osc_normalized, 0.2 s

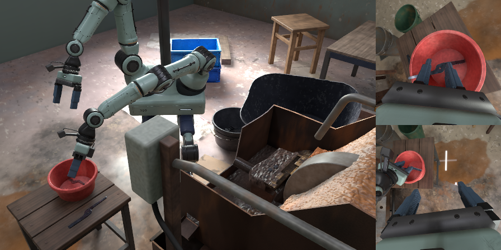R 227 -404 292, 44 -23 -87, -56 -82 -7, 94. L 460 -349 127, 44 -40 -81, -90 -19 -40, 36. Camera 1415 55 1007, -82 3 -58, 4 100 0

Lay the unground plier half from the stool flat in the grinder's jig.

[0.000, 0.000, 0.000, 0.000, 0.000, 0.000, -1.00, -0.007, 0.122, 0.190, -0.058, 0.020, 0.022, 0.24]
